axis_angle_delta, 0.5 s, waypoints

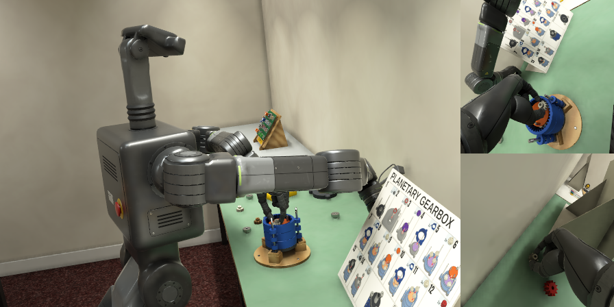R 585 -224 22, 19 -10 -98, -23 -97 5, 7, tips 16 31 124, 15 64 125, 6 43 74, -10 40 66, -21 39 59. L 321 -30 124, 6 -2 -100, -46 89 -5, 9, tips 14 -29 124, 15 -62 125, 6 -45 65, -10 -42 57, -22 -41 52. Base. Camera -279 -1111 628, 40 88 -24, 89 -44 -12

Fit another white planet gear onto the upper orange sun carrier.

right position: 0.0 0.0 0.0; rotation: -0.12 -0.06 0.99 0.5; gripper: 0.0; thumb: -0.1 0.6 -0.1; index: 0.0 -0.7 0.0; middle: 0.0 0.0 -0.1; ring: 0.0 0.0 -0.1; little: 0.0 0.0 -0.1
left position: 1.3 6.6 3.5; rotation: -0.31 0.95 -0.01 0.4; gripper: 2.0; thumb: 0.1 0.6 0.0; index: -0.1 -0.9 0.0; middle: 0.0 0.0 0.7; ring: 0.0 0.1 0.8; little: 0.0 0.2 0.6
base: -0.1 0.1 0.0
